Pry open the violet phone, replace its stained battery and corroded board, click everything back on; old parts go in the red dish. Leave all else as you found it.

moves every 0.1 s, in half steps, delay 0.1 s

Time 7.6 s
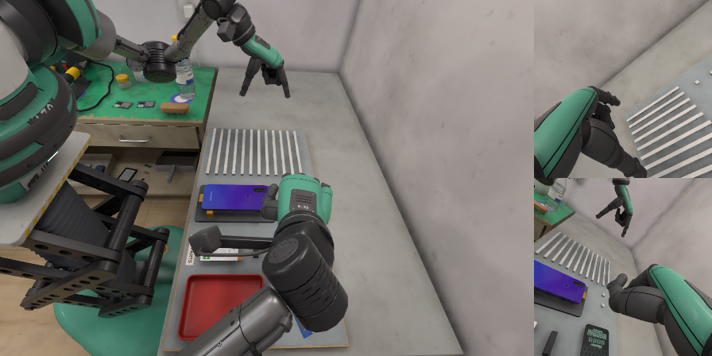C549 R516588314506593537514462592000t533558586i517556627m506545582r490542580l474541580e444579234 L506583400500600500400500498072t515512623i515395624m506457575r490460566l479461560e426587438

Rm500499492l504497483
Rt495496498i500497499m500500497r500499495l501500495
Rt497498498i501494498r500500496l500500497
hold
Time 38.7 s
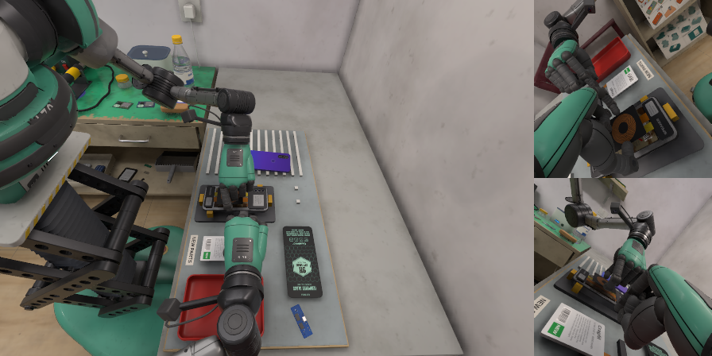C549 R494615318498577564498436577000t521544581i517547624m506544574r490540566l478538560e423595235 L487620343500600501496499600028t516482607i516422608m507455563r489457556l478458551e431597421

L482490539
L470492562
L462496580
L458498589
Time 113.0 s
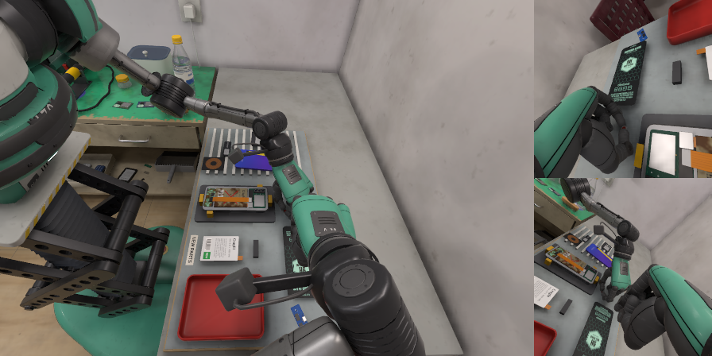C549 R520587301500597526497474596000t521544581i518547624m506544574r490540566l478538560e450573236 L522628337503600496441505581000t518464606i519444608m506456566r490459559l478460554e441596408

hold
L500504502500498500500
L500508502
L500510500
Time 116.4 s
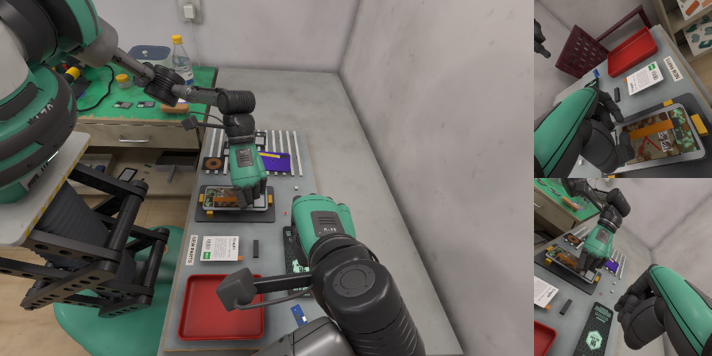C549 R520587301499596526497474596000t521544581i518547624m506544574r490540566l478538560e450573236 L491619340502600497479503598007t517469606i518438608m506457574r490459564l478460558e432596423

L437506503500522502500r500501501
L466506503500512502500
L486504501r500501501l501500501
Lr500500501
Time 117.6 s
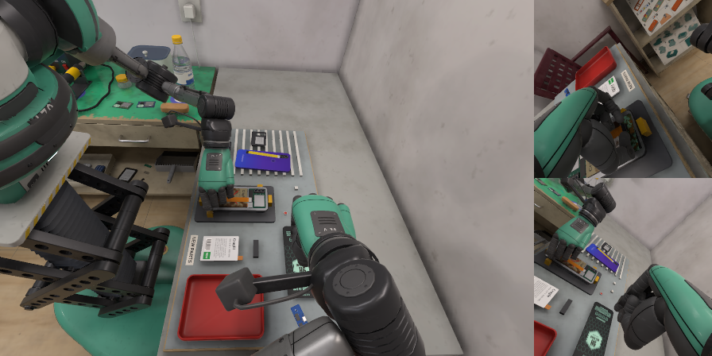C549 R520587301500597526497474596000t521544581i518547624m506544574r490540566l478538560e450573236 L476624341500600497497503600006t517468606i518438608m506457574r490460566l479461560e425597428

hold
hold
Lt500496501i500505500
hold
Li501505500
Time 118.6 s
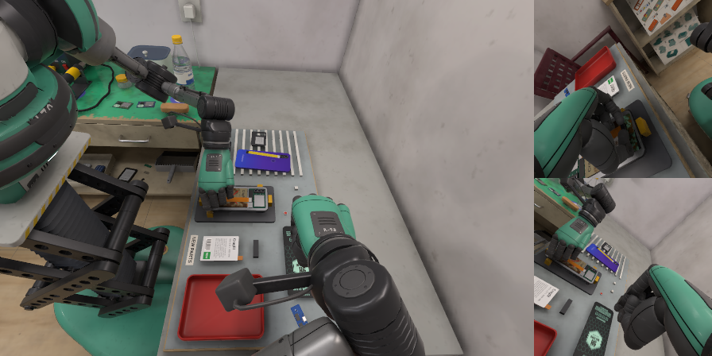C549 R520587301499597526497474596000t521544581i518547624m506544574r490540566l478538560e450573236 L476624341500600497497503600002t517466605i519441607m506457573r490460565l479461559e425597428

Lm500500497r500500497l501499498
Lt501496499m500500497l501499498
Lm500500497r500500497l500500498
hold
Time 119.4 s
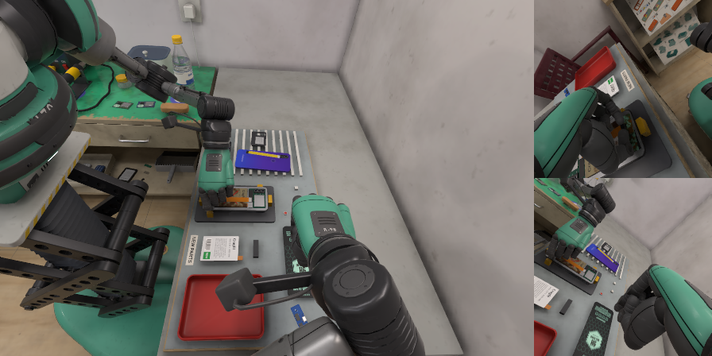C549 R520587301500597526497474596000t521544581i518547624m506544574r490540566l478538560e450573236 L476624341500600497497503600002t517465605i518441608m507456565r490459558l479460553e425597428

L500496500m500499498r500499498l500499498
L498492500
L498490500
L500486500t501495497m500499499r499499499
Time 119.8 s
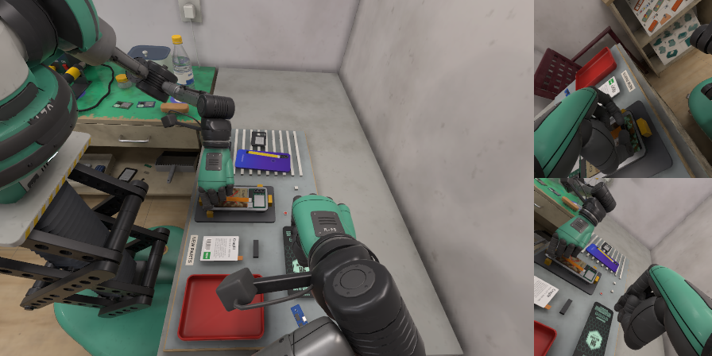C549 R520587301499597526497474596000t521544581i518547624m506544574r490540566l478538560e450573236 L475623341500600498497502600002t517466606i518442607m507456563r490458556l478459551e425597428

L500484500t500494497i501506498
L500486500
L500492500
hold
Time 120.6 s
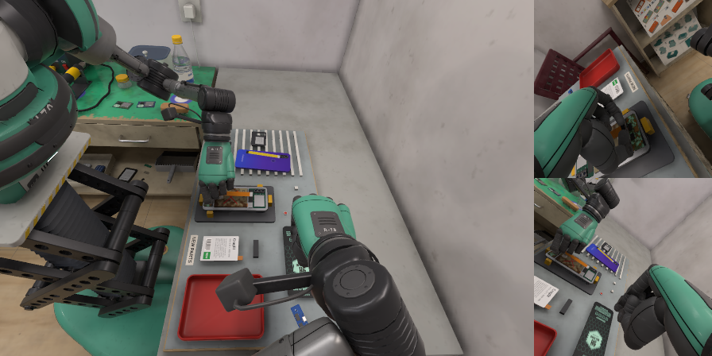C549 R520587301499596526497474596000t521544581i518547624m506544574r490540566l478538560e450573236 L476620344500600498497502600003t517466606i518442608m507455562r490457556l478459551e426595428

L529498586500506500500e485478536
L532500593500506500500e483478534
L532500593500506500500
L532506593500508500500
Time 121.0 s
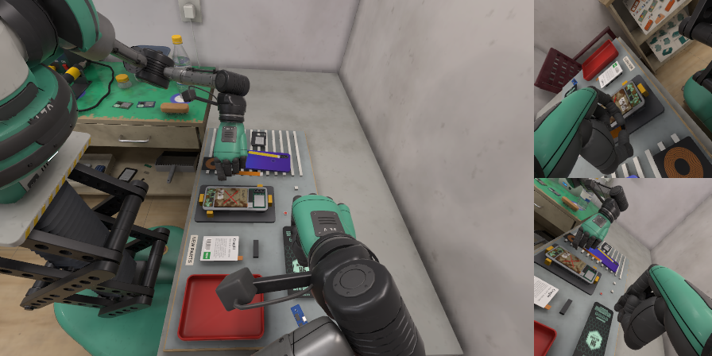C549 R520587301500596526497474596000t521544581i518547624m506544574r490540566l478538560e450573236 L484619364500600497503503600003t517466606i518442608m507455562r490457556l478459551e422589438

L529516588502508500500
L521526561
L511530530500502502500
L502522510
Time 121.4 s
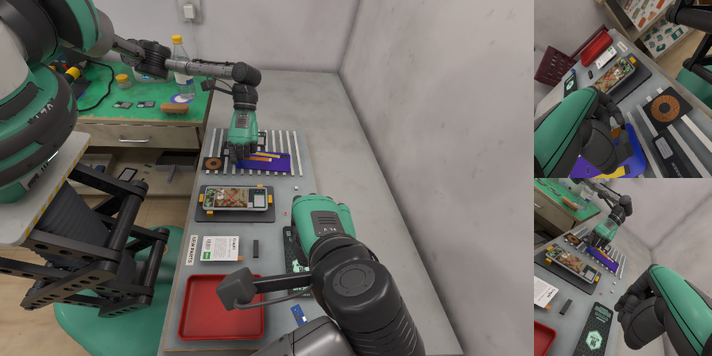C549 R520587301499597526497474596000t521544581i518547624m506544574r490540566l478538560e450573236 L488623378500600497506503600003t517466606i518442608m507455562r490457556l478459551e421587441

hold
L500500500502500500500
hold
hold
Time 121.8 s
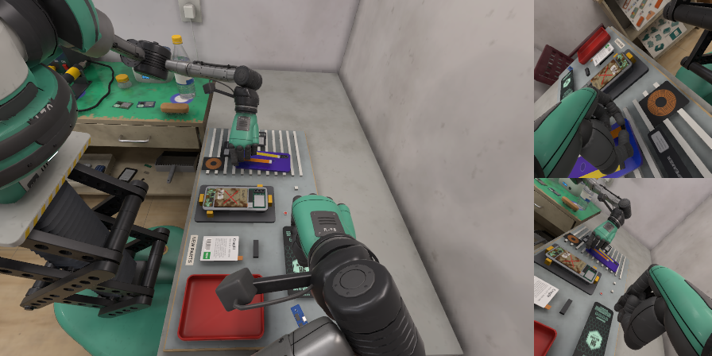C549 R520587301500597526497474596000t521544581i518547624m506544574r490540566l478538560e450573236 L489625378499600498507502600003t517466606i518442608m507455562r490457556l478459551e420587441

L498504498
L497508497
L497510497
L500506500
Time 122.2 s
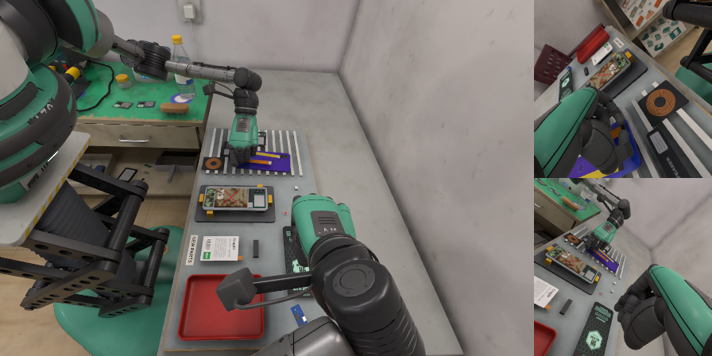C549 R520587301500597526497474596000t521544581i518547624m506544574r490540566l478538560e450573236 L488626378499600498507502600003t517466606i518442608m507455562r490457556l478459551e420587441

L500502500
L500500500
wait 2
Lt501497498i501503498
Lt500500499i500501500
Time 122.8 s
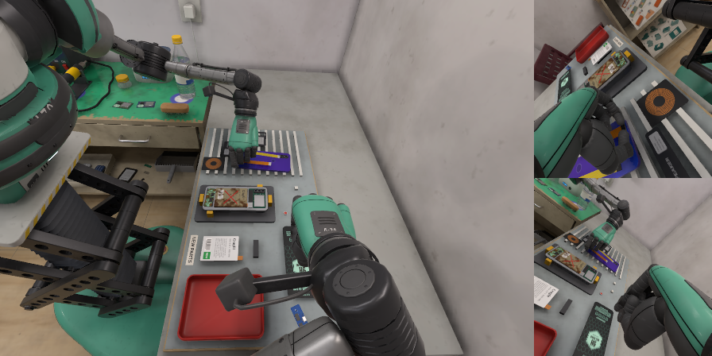C549 R520587301500597526497474596000t521544581i518547624m506544574r490540566l478538560e450573236 L488627378499600498507502600003t517466606i518442608m507455562r490457556l478459551e420588440

Lt500501500i500499500
Lt500502500i500498500
Lt500503500i500497500
Li499495500m500501504r500502502l500501502
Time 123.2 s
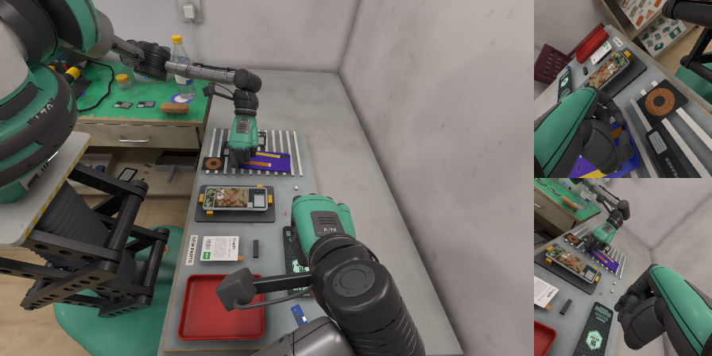C549 R520587301499597526497474596000t521544581i518547624m506544574r490540566l478538560e450573236 L488627378499600498507502600005t517467606i519441608m507455562r490457556l478459551e420588440

Lm500501505r501503503l501502503
Lt500500501m500501505
Lr500500502
Ll500500501
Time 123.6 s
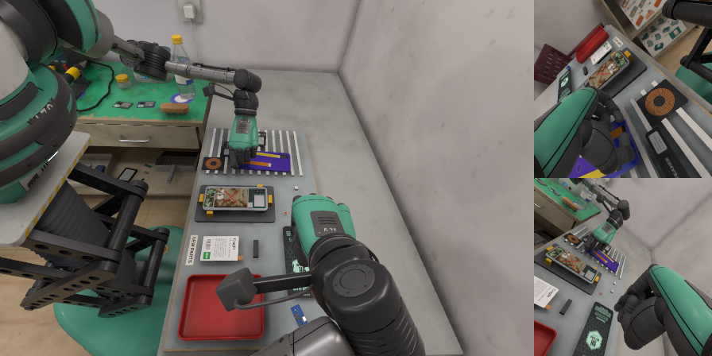C549 R520587301500597526497474596000t521544581i518547624m506544574r490540566l478538560e450573236 L488627378499600498507502600008t517469606i518437608m507456568r490460559l479461554e420588440

hold
Lr500499501l500500501
hold
L500488498t500502500i500499500m500500503r500500502l501500502
L502468491m500500504r500500503
L509458467500498498500m500500505r500499503
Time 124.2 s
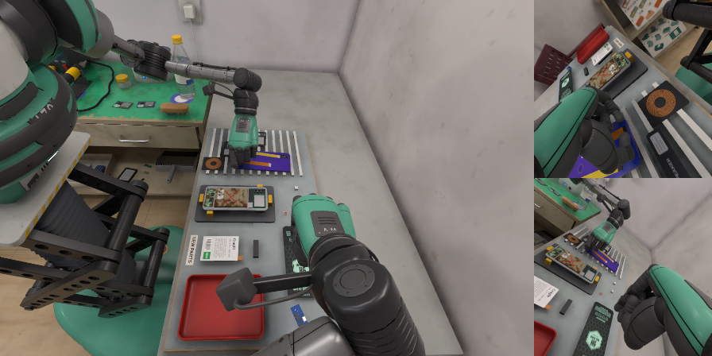C549 R520587301499597526497474596000t521544581i518547624m506544574r490540566l478538560e450573236 L488624377499600498506502600009t517470607i518436608m507456570r490459562l479461556e421587440

L520464430500494498500r500500503l500500502
L527476404500492500500
L530490393498494500500r500500502l500500502
L530498391498494498500m500500501r500500502l500500502
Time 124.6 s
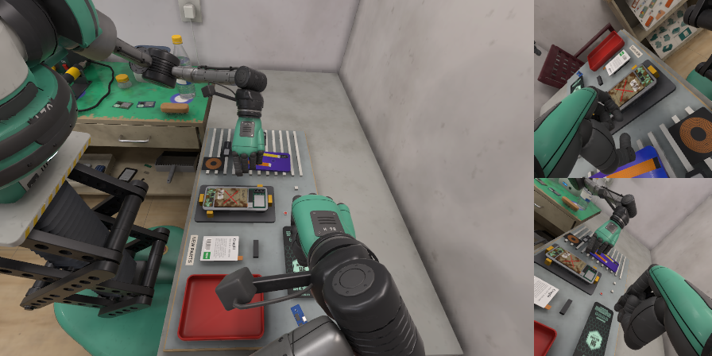C549 R520587301500597526497474596000t521544581i518547624m506544574r490540566l478538560e450573236 L493619362500600498503502600010t517471607i518435608m507456573r490459564l478461558e428589434

L530500393500492498500
L525500409500494498500r500501501
L517506435500496498500
L509508465
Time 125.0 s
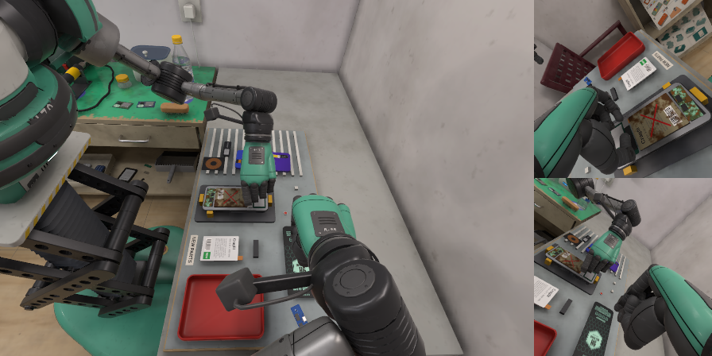C549 R520587301500597526497474596000t521544581i518547624m506544574r490540566l478538560e450573236 L499619341500600498498502600010t517471607i518435608m507456574r490460566l478461560e439593420

L503504487
hold
hold
hold
L498510502498498500500
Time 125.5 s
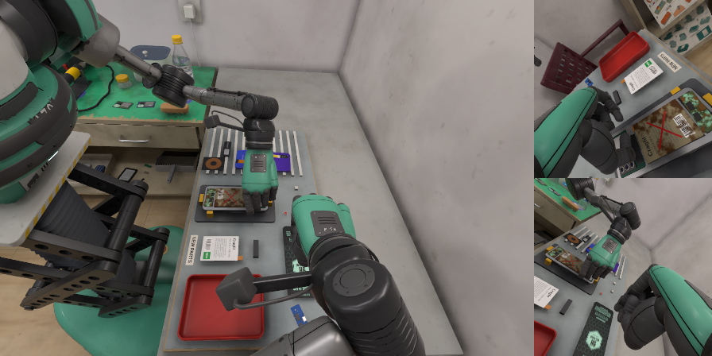C549 R520587301500597526497474596000t521544581i518547624m506544574r490540566l478538560e450573236 L500620338501600497498503600010t517471607i518435608m507456574r490460566l478461560e441593416

L497518505
L497518503
L498514500498500500500
L500512500
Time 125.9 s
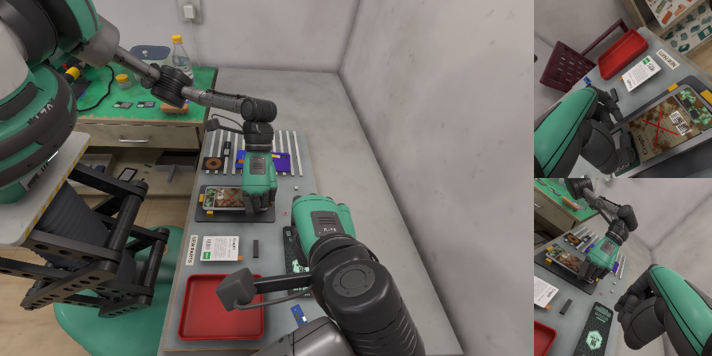C549 R520587301499597526497474596000t521544581i518547624m506544574r490540566l478538560e450573236 L499623339500600497497503600010t517471607i518435608m507456574r490460566l478461560e439594417

L500508500
hold
hold
Lt500498501i500504500
Lt500496501i500506500
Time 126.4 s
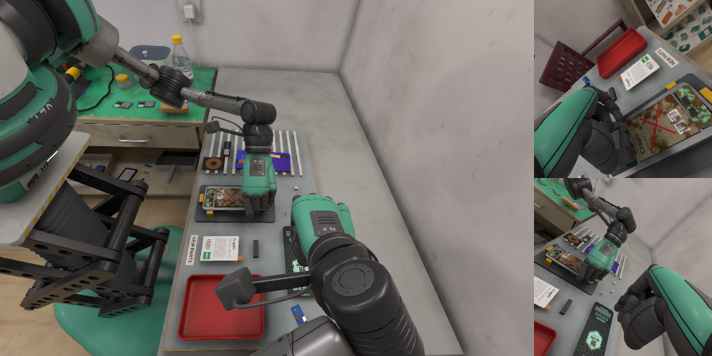C549 R520587301500597526497474596000t521544581i518547624m506544574r490540566l478538560e450573236 L499624339500600496497504600009t517470606i518436608m507456574r490460566l478461560e439594417

hold
Li500501499
Lt500497500
hold
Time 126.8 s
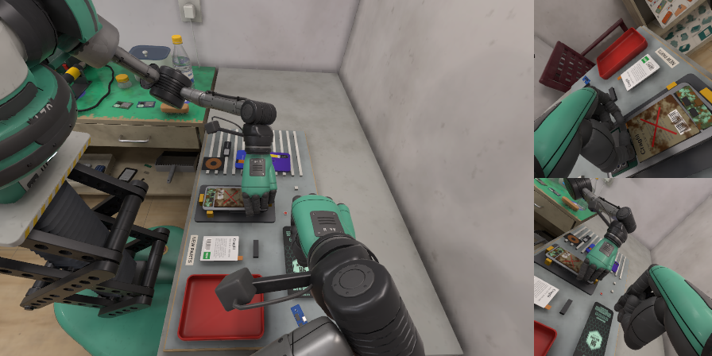C549 R520587301500597526497474596000t521544581i518547624m506544574r490540566l478538560e450573236 L499624339500600496497504600004t517467606i518439608m507456574r490460566l478461560e439594417

Lt500502500i500502499
Lt501500499i501504498m500500499r500500499l501500499
Lt501499499i501505498m500500497r500500497l501500498
Ll501500497
Lm500500497r500500497
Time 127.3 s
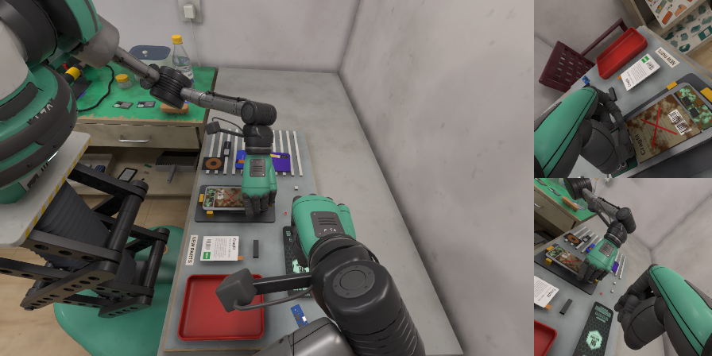C549 R520587301499596526497474596000t521544581i518547624m506544574r490540566l478538560e450573236 L499624338500600496497504600002t518466605i518440607m507456572r490460564l479461558e439594417

Lm500500497l500500498
Lt500499500r500499498l500499498
Lm500500498
Lr500499498
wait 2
L498500502
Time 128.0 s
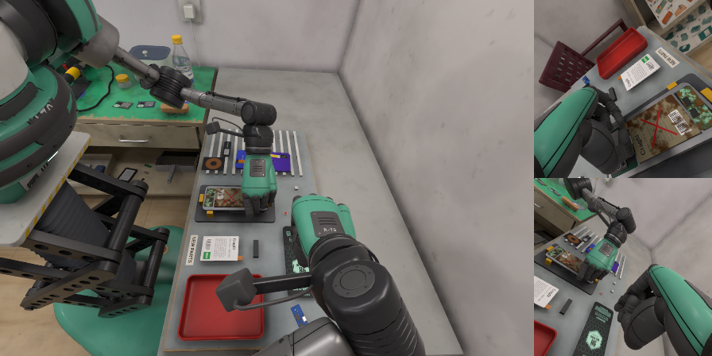C549 R520587301499596526497474596000t521544581i518547624m506544574r490540566l478538560e450573236 L499624338500600496497504600002t518465605i518440607m507456568r490459560l479460555e439594417

hold
L500498502
L498496502t500498500i500505499
hold
L500496502i501505498
L500494502
hold
L500494502t500497499i501505498
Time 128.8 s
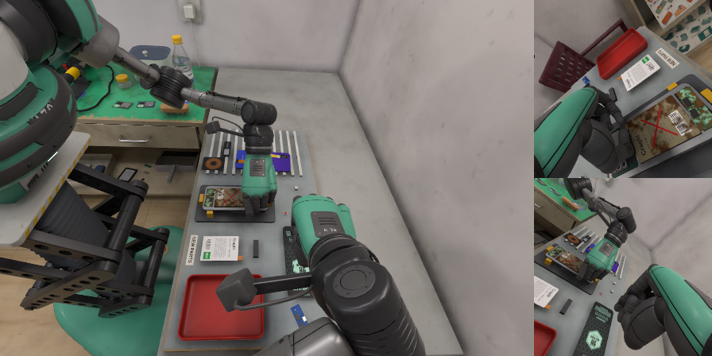C549 R520587301499596526497474596000t521544581i518547624m506544574r490540566l478538560e450573236 L499624338500600496497504600002t518465606i518441608m507456568r490459560l479460555e439594417

L500492502
L500490502
L500488502
L500484502
L498486502m500500499l500500499
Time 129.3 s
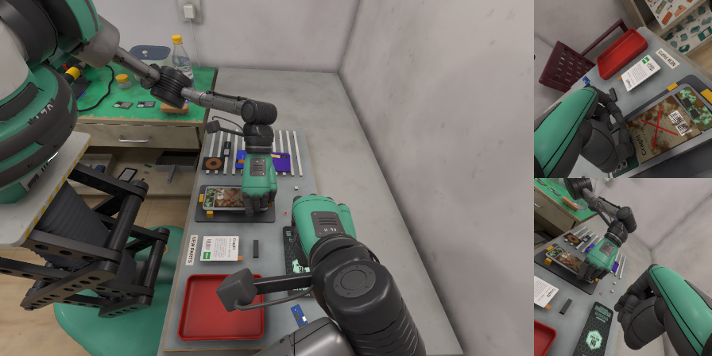C549 R520587301499597526497474596000t521544581i518547624m506544574r490540566l478538560e450573236 L499623338500600496497504600001t517465607i518441609m507456568r490459560l479460555e439594417

Lm500500498r499499498
L500498500m500500498l500500498
Lt501497498m500500498
Li500503498
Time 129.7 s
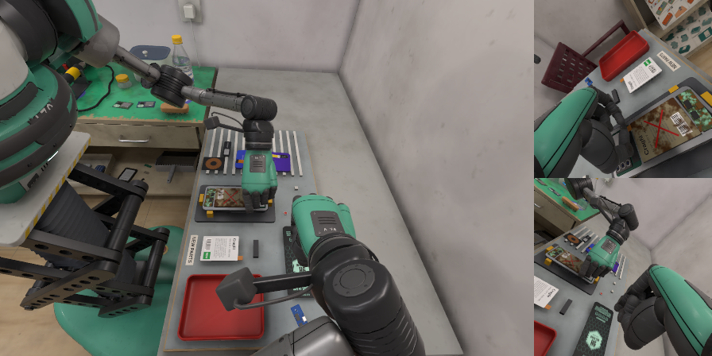C549 R520587301499597526497474596000t521544581i518547624m506544574r490540566l478538560e450573236 L499621339500600496497504600001t517465607i519442608m507456567r490458559l478459554e439594417

Lt500498498
L500504498502500500500m500500501l500500501
L499508496r500500501
L500510498t501496499i501503499r501500500
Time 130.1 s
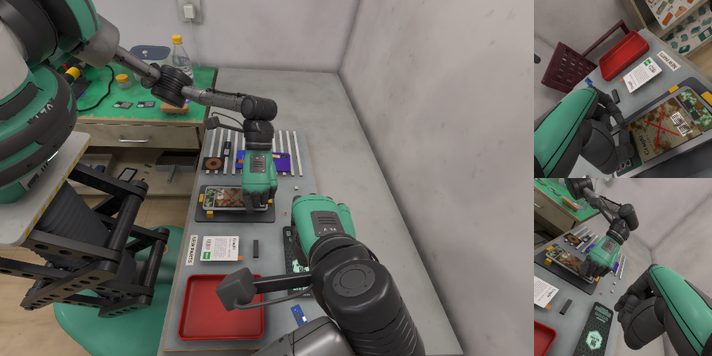C549 R520587301499597526497474596000t521544581i518547624m506544574r490540566l478538560e450573236 L499622338500600497497503600002t517466606i518442608m507456566r490458559l478460553e440594417

L500510500m500500499r500500499l501500499
L500508500
L498506500500502500500t500497498i500504498
Ll500499500
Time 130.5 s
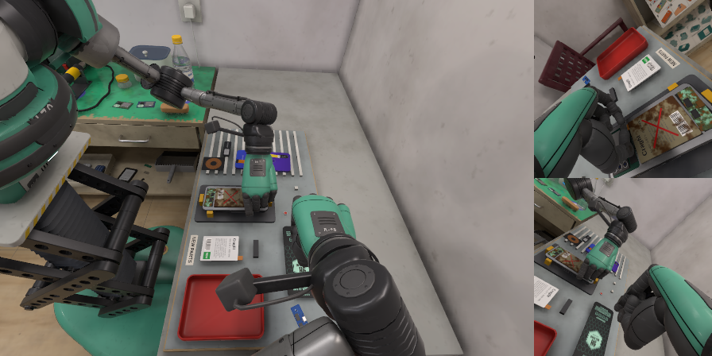C549 R520587301500597526497474596000t521544581i518547624m506544574r490540566l478538560e450573236 L499623338500600497497503600001t518465606i519442608m507456565r490458558l479460553e439594416

hold
hold
Lt500498499i500502499
Lt500500501i500500501l500501500
Lt500501500i500499500
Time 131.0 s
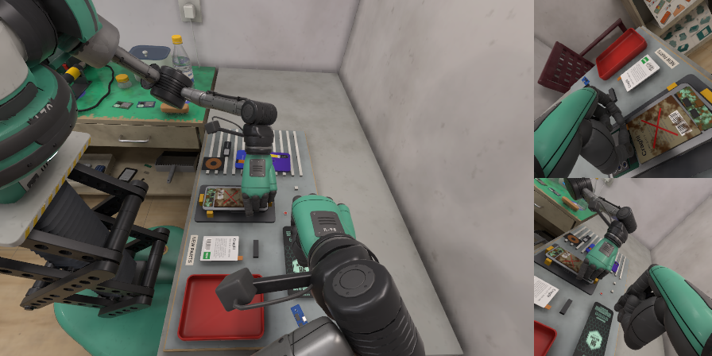C549 R520587301500597526497474596000t521544581i518547624m506544574r490540566l478538560e450573236 L499623338500600496497504600002t517466606i518442608m507456565r490458558l478459553e439594416

Lt500502500i500498500
Lt500503500i499497500
Lt500504501i499496501
Lt500505501i499496500
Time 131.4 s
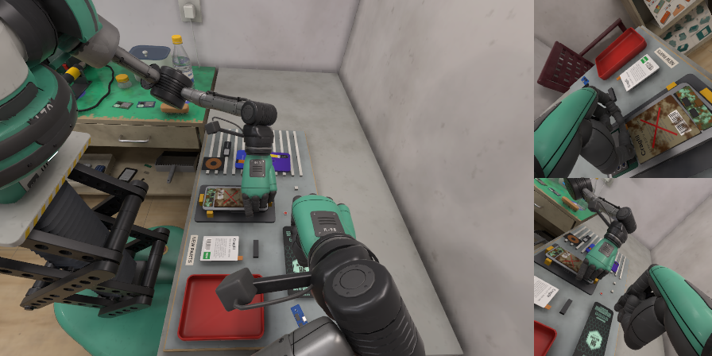C549 R520587301499597526497474596000t521544581i518547624m506544574r490540566l478538560e450573236 L499624338500600497498503600005t517468605i518440608m507456565r490458558l478460553e439594416

Lt500505501
hold
hold
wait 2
L500492500
